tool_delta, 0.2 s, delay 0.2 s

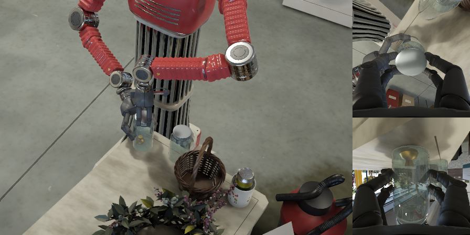R 0 1413 1281, 42 40 -81, 89 -1 46, 68, tips 19 -42 146, 18 41 144, -18 42 146, -18 -44 147. L -2 1319 1276, 2 100 -1, 8 -1 -100, 53, tips 19 34 146, 18 -35 146, -18 -33 146, -18 32 145. Camera 2237, 7 71 70, 100 -9 0

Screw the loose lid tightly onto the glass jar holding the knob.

R500500500500500500485t500538490i501449479m501449482r501552480 L499499501499500568485t499465487i500550477m501549476r500452477
